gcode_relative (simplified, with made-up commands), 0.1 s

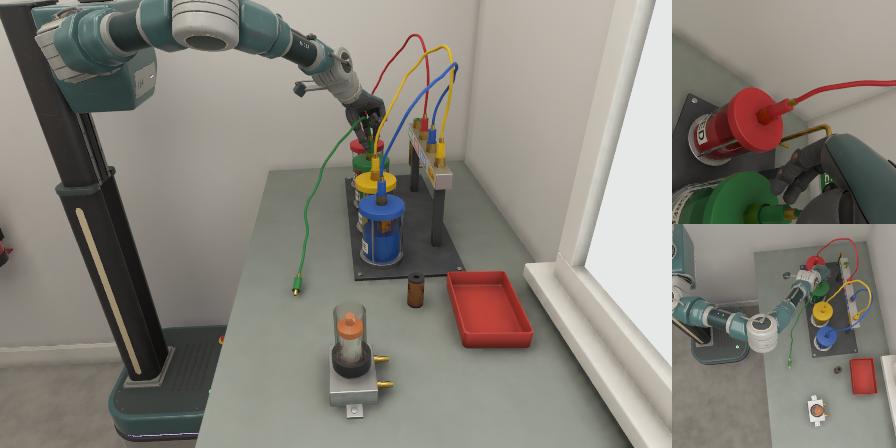R 624 -25 983, 26 -14 -96, 43 90 -2, 25, tips 16 27 124, 24 67 125, 6 67 125, -10 41 65, -21 39 59. Base. Camera 539 -1080 1356, 0 87 -49, 100 -2 -5

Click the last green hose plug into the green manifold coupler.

G91 G1 X-5.5 Y-0.4 Z17.5 A0.0 B0.0 C0.0 S28.5
M100 (thumb) -0.1 -1.2 -0.3
M100 (index) 0.2 2.5 0.1
M100 (ring) 0.0 -0.9 -0.1
